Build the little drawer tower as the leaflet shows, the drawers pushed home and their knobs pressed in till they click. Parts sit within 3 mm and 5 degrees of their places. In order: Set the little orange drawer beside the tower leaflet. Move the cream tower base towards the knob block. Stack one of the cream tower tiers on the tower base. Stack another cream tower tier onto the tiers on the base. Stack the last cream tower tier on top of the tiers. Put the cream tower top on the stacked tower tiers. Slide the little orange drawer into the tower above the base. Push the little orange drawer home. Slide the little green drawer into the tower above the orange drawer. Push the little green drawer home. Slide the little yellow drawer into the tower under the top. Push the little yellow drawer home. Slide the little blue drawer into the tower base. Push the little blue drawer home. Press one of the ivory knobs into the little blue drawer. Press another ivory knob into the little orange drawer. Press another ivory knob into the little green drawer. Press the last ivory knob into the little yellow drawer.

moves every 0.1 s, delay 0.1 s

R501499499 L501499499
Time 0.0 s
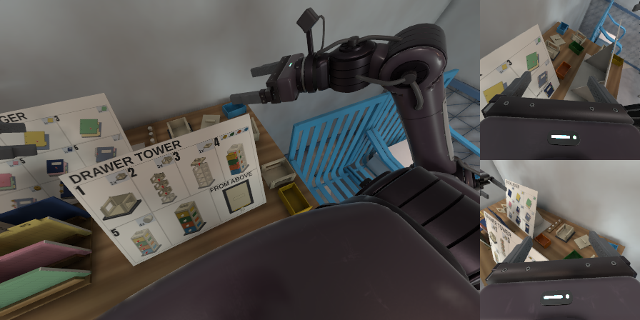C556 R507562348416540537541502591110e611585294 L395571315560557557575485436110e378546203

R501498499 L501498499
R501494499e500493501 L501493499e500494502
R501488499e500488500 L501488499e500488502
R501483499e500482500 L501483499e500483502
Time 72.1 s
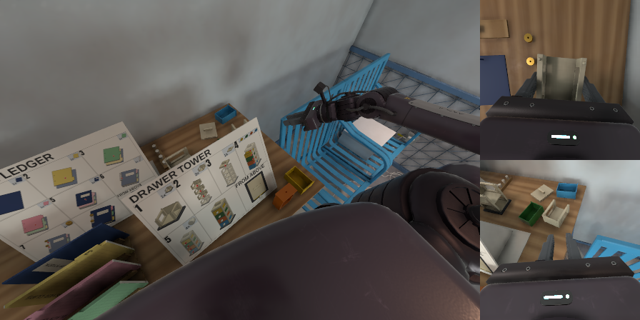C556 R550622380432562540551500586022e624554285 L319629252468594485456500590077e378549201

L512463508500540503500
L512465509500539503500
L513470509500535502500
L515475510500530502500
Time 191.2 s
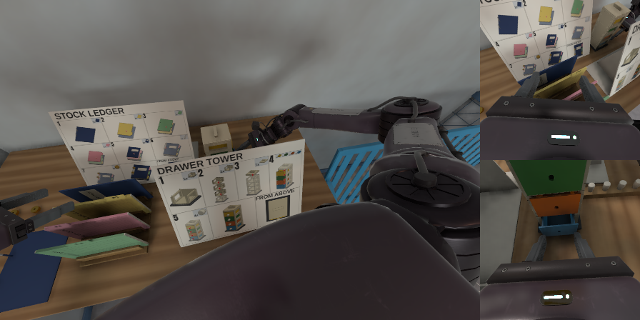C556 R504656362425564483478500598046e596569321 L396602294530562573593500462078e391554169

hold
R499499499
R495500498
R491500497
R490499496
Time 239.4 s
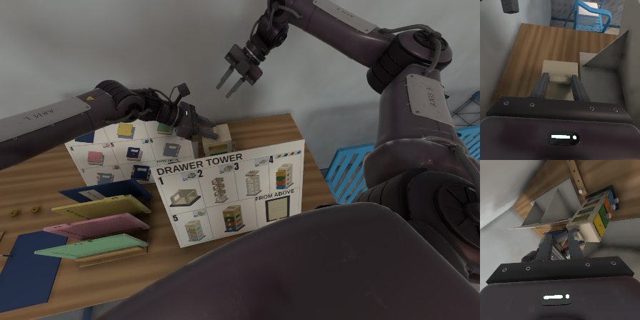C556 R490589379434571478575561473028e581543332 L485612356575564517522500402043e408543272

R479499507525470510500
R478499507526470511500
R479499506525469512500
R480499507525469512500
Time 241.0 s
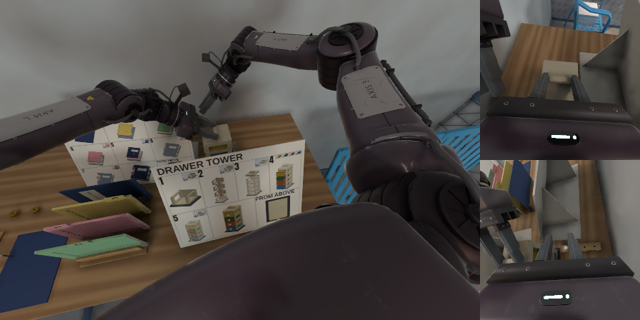C556 R469615383435568465476525594028e555542337 L485612356575564517522500402043e409543272

R504553487511487506500
R503550488510488506500
R503545489509489506500
R502534491508492504500
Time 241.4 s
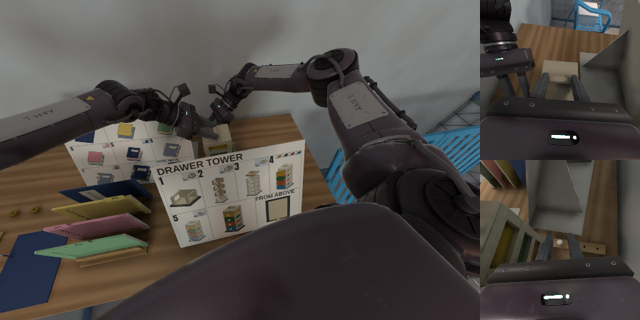C556 R471635379435567464459510591028e554553338 L485612356575564517522500402043e409543272

R501522494505495503500
R501509496
R501502497501499500500
hold
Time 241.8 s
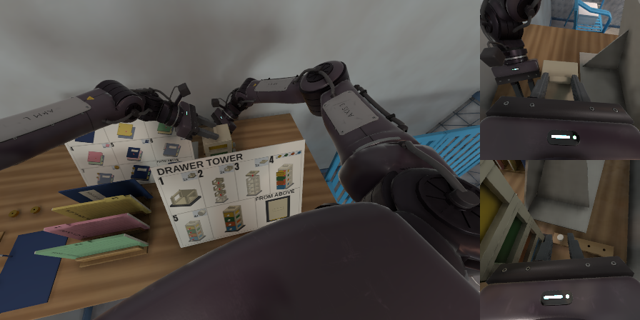C556 R471646376435567463451501587028e553559337 L485612356575564517522500402043e409543272

R499499499
hold
R499500498
R496506496
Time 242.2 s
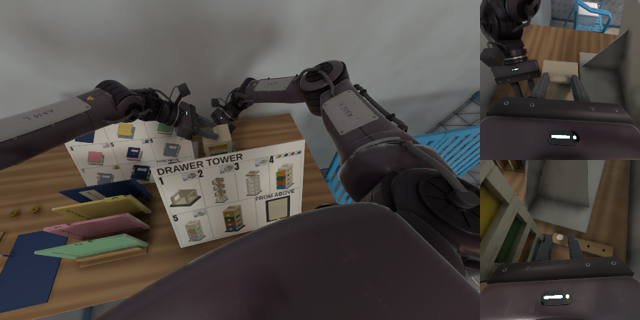C556 R471646376436567463450500587028e552559337 L485612356575564517522500402043e409543272

R492514494
R491518493
R492517493
R493513494
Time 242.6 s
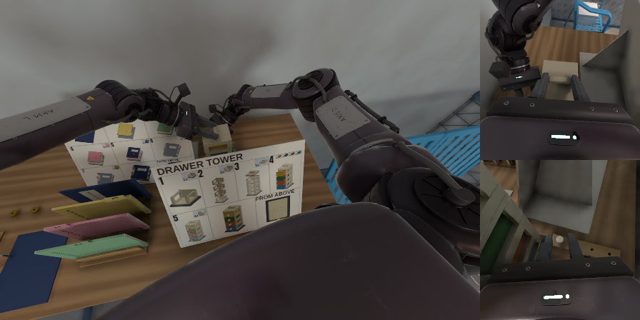C556 R468653374436567463450500587028e549563336 L485612356575564517522500402043e409543272

R495509496
R498505497
hold
hold
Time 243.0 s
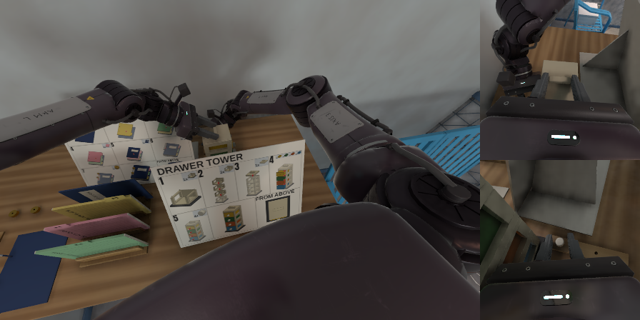C556 R466656373436567463450500587028e547566336 L485612356575564517522500402043e409543272

R500499499500500500472
hold
hold
hold
hold
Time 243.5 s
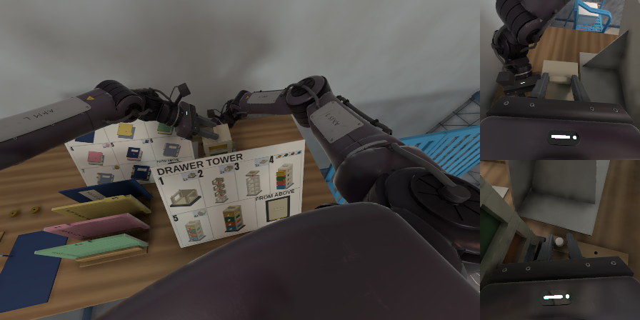C556 R466656373436567463450500587017e546566336 L485612356575564517522500402043e409543272

hold
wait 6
R500492498
R500484499
R502476500499502500500
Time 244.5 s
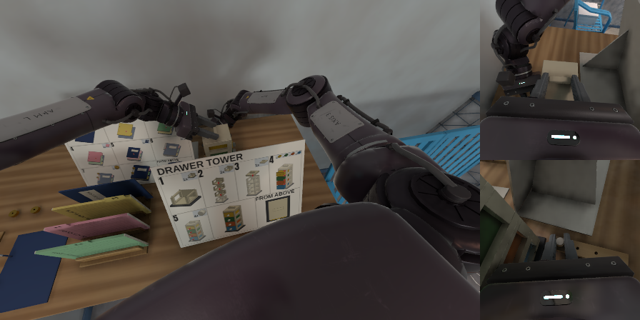C556 R466656373436567463450500587014e547565336 L485612356575564517522500402043e409543272

R506474502497504499500
R516476509494509497500
R526480516491515495500
R535481522488521494500
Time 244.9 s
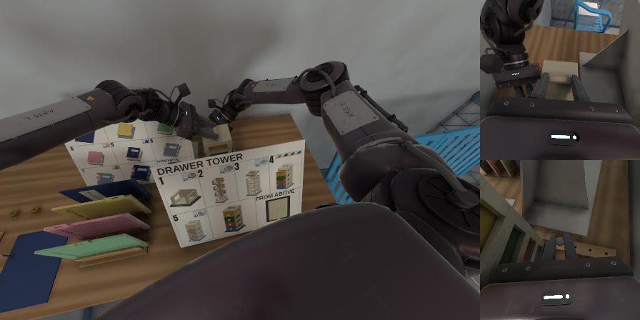C556 R470645376434567465457505590014e554558337 L485612356575564517522500402043e409543272

R541480525485525493500
R543478524482528493500
R543475521480529493500
R541472517478530494500
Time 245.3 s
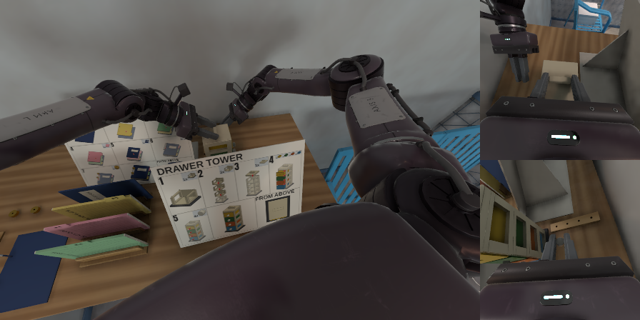C556 R487637386430567476494529596014e568555336 L485612356575564517522500402043e408543272

R539468514477531494500
R535466509475531495500
R529464503473531495500
R522463498471530496500
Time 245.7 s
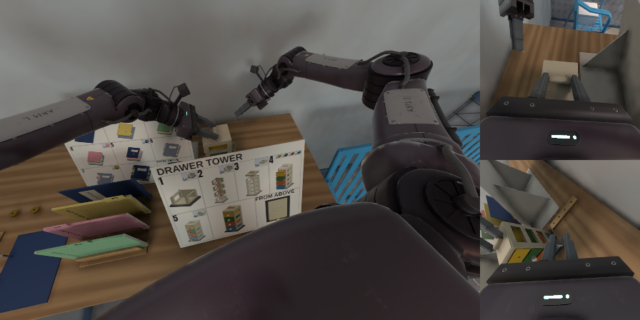C556 R504623393426566486539558572014e583551331 L485612356575564517522500402043e408543271

R515461494471528496500
R510460490470527496500
R506460487469527496500
R501459483469527495500
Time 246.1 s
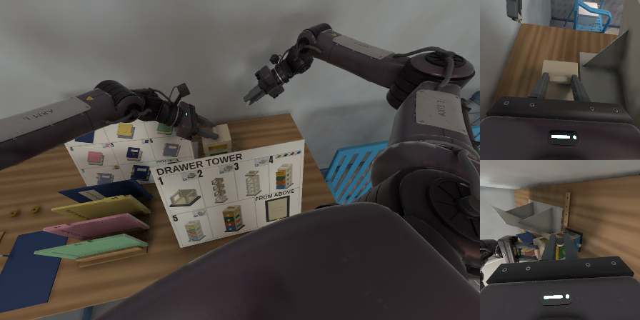C556 R512607391425565490563575517014e593549325 L485612356575564517522500402043e408543272

R497459479468526494500
R493460476468526494500
R490461473469526493500
R489463469469526491500
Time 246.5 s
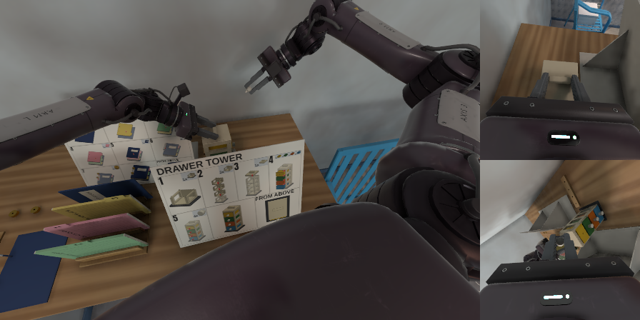C556 R512591385426566490564567463014e598547322 L485612356575564517522500402043e408543272

R489465468470525491500e501488499
R489470470473523491500e501484499
R491477473478520491500e500485499
R493488478483516493500e499492500
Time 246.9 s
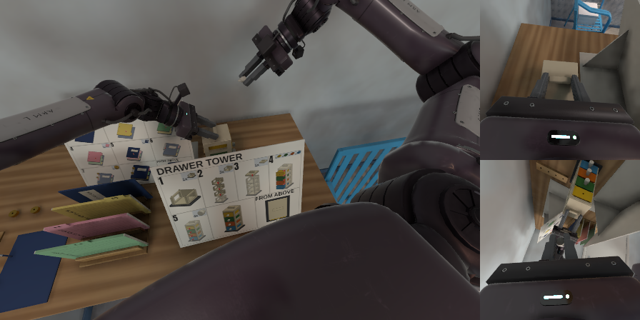C556 R507575372430570488547532418014e599542320 L485611356575564517522500402043e408543272

R495498483487512495500e500498500
R497511487491509496500
R498524490493506497500
R498536493495504498500
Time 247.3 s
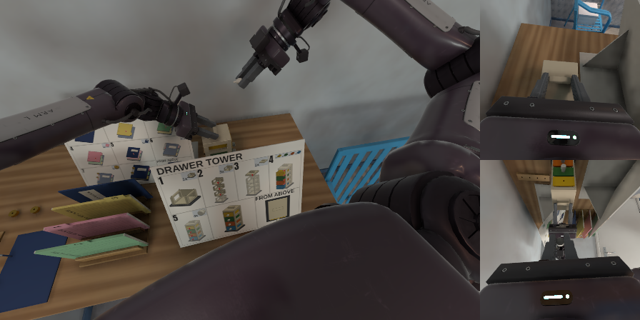C556 R505573363434574486527505404014e600540319 L485611357575564517522500402043e408543272

R498546495497503499500
R499552496
R500554498500501500500
R500552499
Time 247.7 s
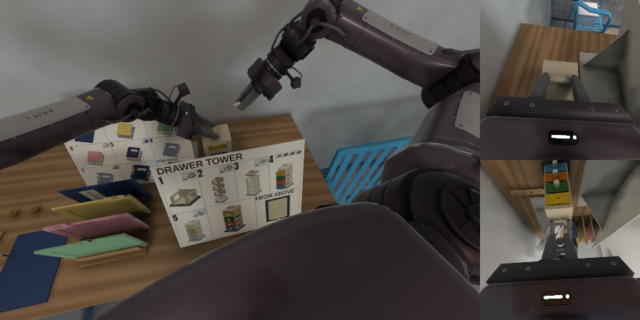C556 R504592361435574485522499403014e603546318 L485611357575564517522500402043e408543272

R500549499
R500539499
R500526499
R500512498
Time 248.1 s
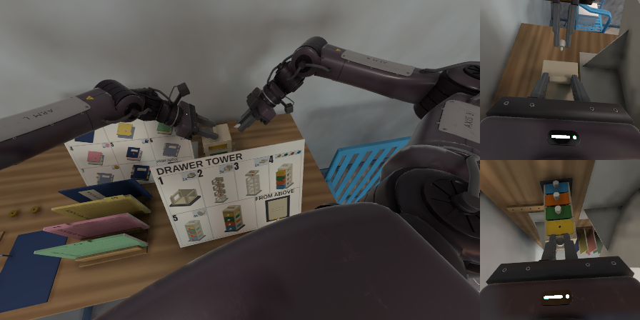C556 R504613361435574485522499402014e603551318 L485611356575564517522500402043e408543272

hold
hold
hold
R498504499
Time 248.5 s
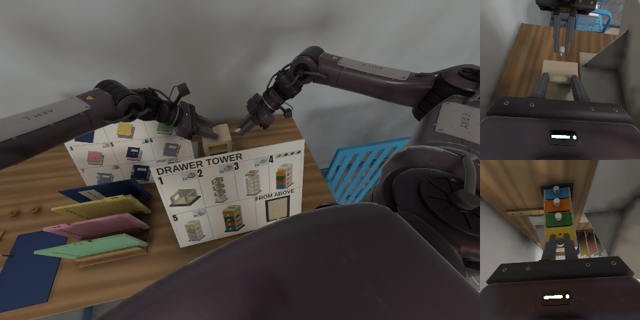C556 R504617361435574485522500402014e603551318 L485611357575564517522500402043e408543272

R497510499
R497515499
R496516498
R495511498500501500500
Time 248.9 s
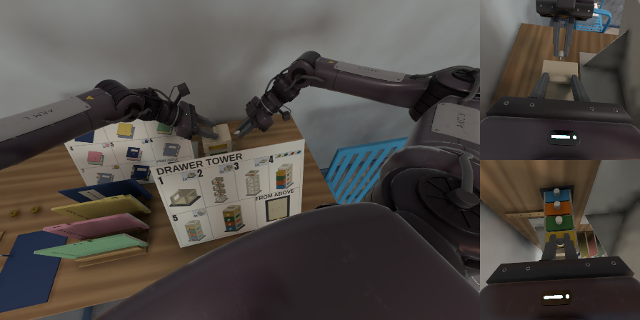C556 R503620361435574485522500402014e602552318 L485611357575564517522500402043e408543272

R495505498
R496501498
hold
hold
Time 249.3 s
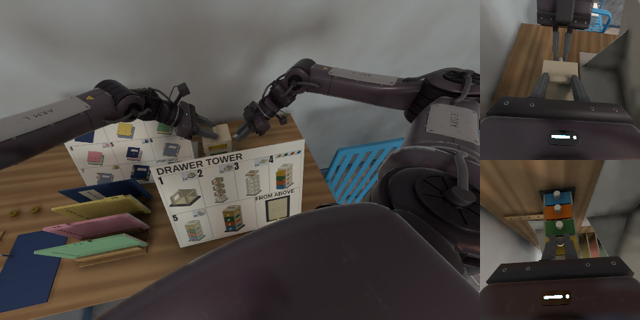C556 R502624360435574485521499402014e601554319 L485611357575564517522500402043e408543272

hold
R498500498
R496500498501500500500
R495499497
R495499497
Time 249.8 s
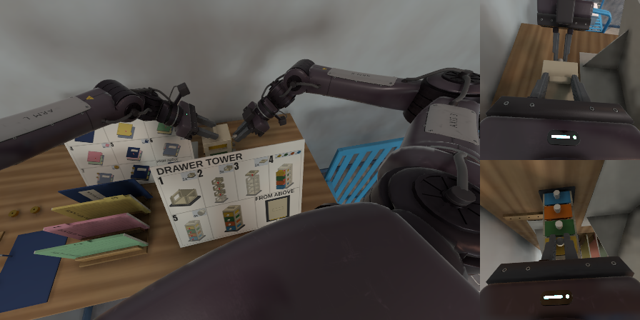C556 R501624360435574486521500402014e601554319 L485611357575564517522500402043e408543272

hold
hold
hold
R497499499
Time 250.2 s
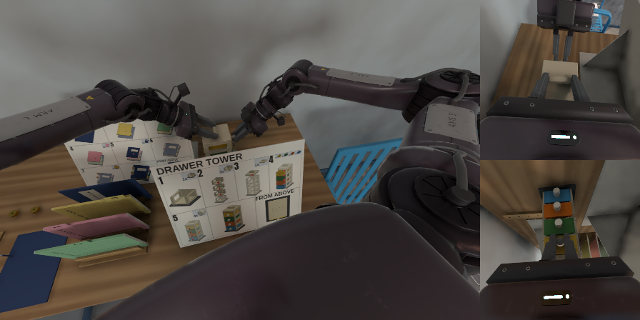C556 R499624360435574486521500402014e600554320 L485611357575564517522500402043e408543272

R495499498
R494500498
R493500497
hold
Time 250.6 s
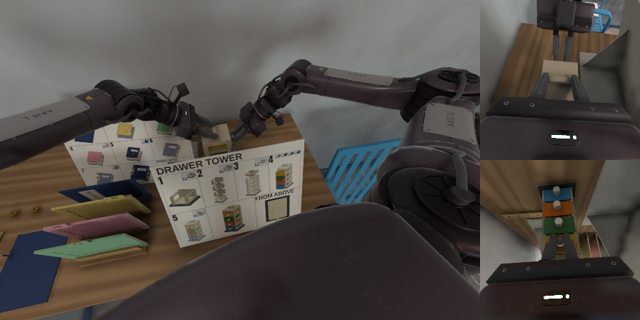C556 R498624360435574486521500402014e600554320 L484611357575564517522500402043e408543272

hold
R498500498
R501500499
R504500500
R506500500
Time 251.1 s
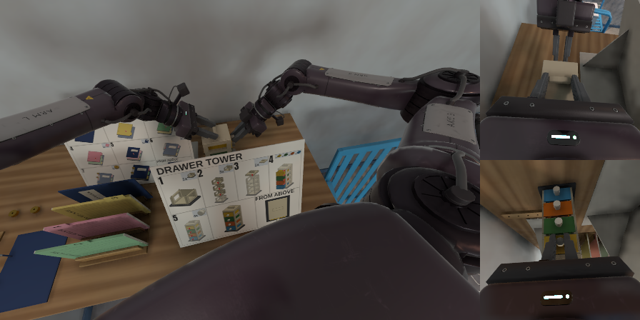C556 R499624360434574486521500402014e600554320 L485611357575564517522500402043e408543272

R505500500500500499500
hold
hold
R496500498
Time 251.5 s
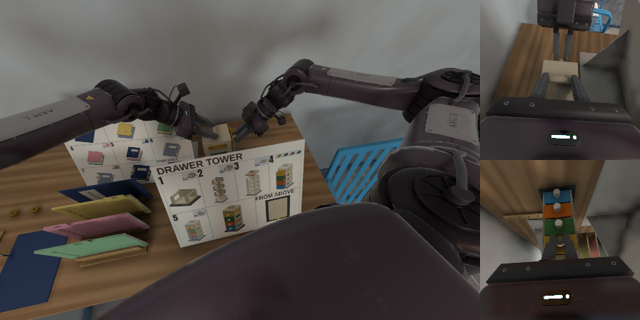C556 R500624360435574486521500402014e601554320 L485611357575564517522500402043e408543272

R493500498500500500514
R494500498
hold
hold
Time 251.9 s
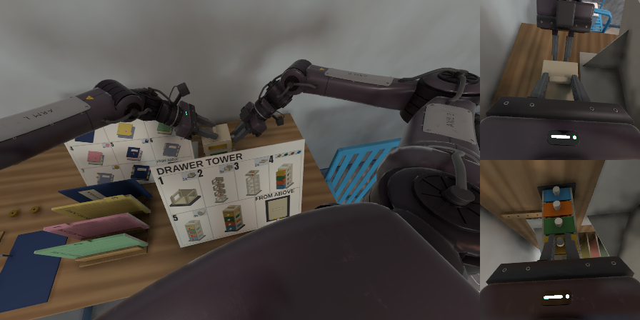C556 R499624360435574485522500402018e600554320 L485611357575564517522500402043e408543272

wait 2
L500502498500500500521
L500500498
hold
L499499498
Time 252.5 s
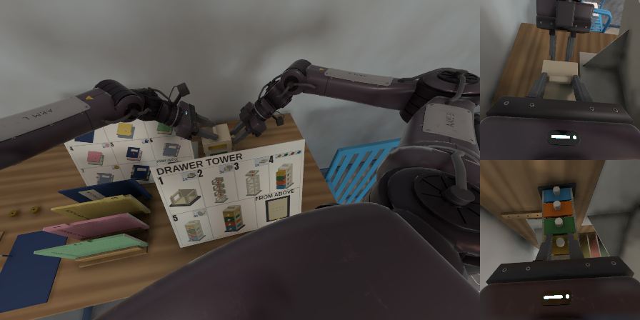C556 R499624360435574486522500402028e600554320 L485611356575564517522500402055e408543271

hold
hold
L500499498
hold
hold
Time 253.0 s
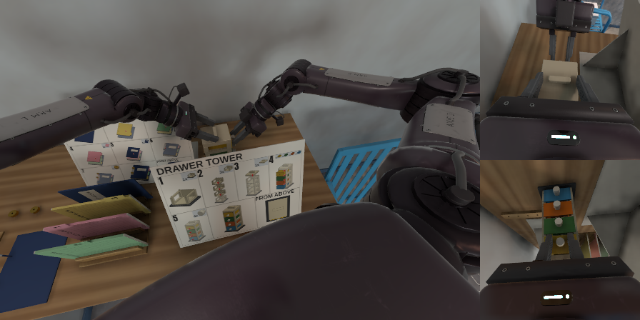C556 R499624359435574486521500402028e600554320 L484611356575564517522500402064e408543271

hold
R506497500 L497491498
R513494501500500500532 L494480497500500500496
R521490503 L491469496
R526487504 L492461496
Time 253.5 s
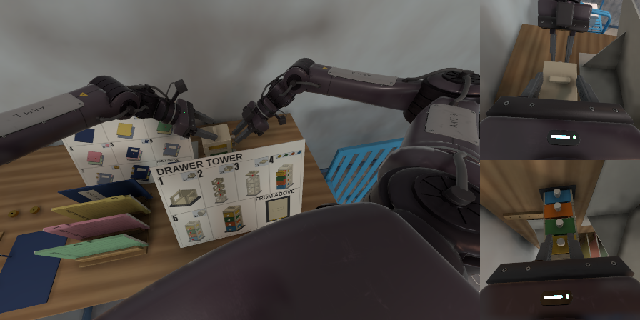C556 R502623360435574486521500402028e602554318 L483607356575564517522500402064e407541270

R529483505 L495455497
R527481505 L498455498
R520484503 L499465498
R512489501 L499477498
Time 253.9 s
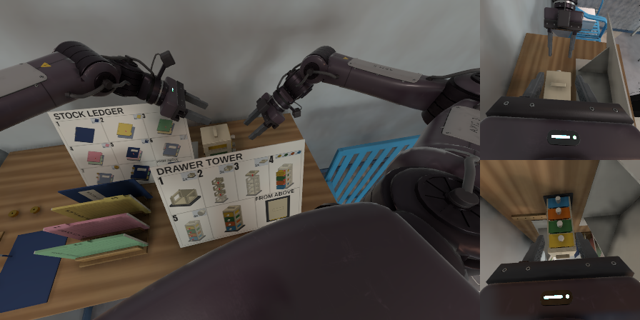C556 R513617363435574486521500402060e607551314 L481589355575564517522500402060e405532267

R505494500 L499488499
hold
hold
L500499498
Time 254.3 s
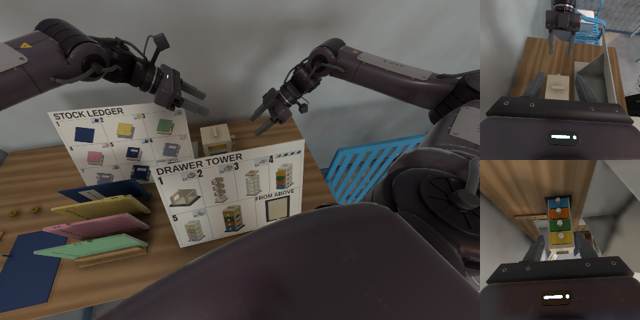C556 R517614363435574486521500402060e608551312 L481583355575564517522500402060e405529266

hold
hold
L500499498
hold
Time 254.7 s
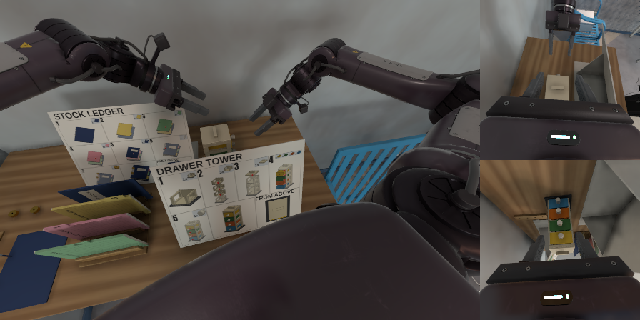C556 R517614363435574486521500402060e608551312 L481583355575564516522500402060e405529266

hold
hold
hold
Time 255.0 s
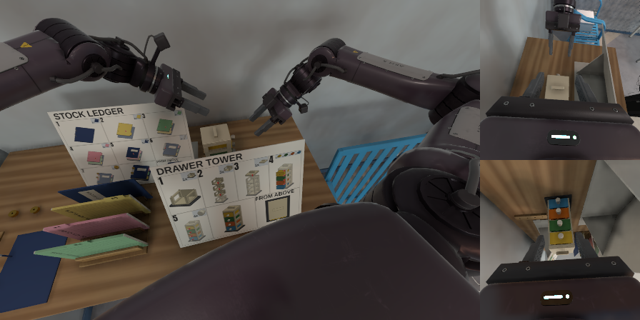C556 R517614363435574486521500402060e608551312 L481583355575564516522500402060e405529266

hold
L500499498
done
